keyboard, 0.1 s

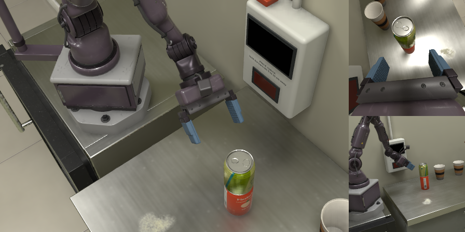R 19 738 534, 34 67 -66, -89 0 -46, 94. Camera 941, -7 79 61, 100 9 0

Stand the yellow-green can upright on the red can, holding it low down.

> a1 r3 w1
